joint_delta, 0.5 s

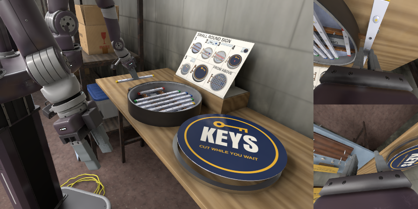R joints 12 4 60 90 45 7 -57, 457 -254 203, 38 1 -93, -1 100 0, 50. L joints 62 5 80 81 -30 -12 15, 256 500 119, 29 31 -91, -72 70 1, 17. Torso joints 865. Base. Camera 676 -569 530, -23 86 -46, 96 26 2

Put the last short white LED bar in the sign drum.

R500496524480509500490500 L269519513467951503265483 T506 B500500500
